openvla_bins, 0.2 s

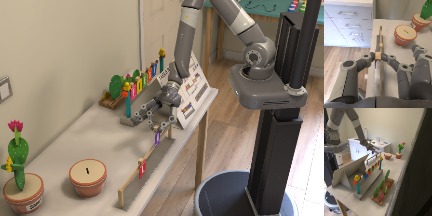R -20 78 1661, -35 88 -31, -91 -24 34, 9, tips 0 -17 175, 30 98 175, 0 15 177, -30 108 170. Base. Camera 2001, 1 -83 -56

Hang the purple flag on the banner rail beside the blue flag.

133 85 135 122 126 131 0 128 128 128 128 126 129 128 128 128 128 128 128 128 128 128
